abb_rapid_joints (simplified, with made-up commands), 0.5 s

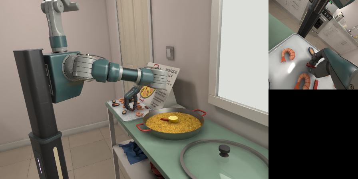R joints 71 39 -86 90 112 -88 -101, 438 -89 19, 0 0 -100, -87 50 0, 10, tips 15 34 125, 24 58 125, 7 59 125, -10 40 65, -21 39 59. Torso joints 704. Base. Camera -451 -848 475, 75 61 -27, 61 -79 -7
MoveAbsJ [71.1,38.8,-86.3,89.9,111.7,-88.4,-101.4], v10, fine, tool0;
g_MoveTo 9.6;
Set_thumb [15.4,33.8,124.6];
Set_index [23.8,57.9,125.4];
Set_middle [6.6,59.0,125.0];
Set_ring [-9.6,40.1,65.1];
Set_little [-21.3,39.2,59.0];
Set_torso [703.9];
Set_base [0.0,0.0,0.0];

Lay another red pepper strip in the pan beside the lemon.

MoveAbsJ [73.1,39.3,-86.8,91.1,113.6,-88.9,-100.4], v40, fine, tool0;
g_MoveTo 0.0;
Set_thumb [16.4,44.7,121.2];
Set_index [22.6,52.4,123.4];
Set_middle [5.7,53.8,122.9];
Set_ring [-9.5,40.0,59.6];
Set_little [-20.8,39.6,54.2];
Set_base [-0.1,0.1,0.0];
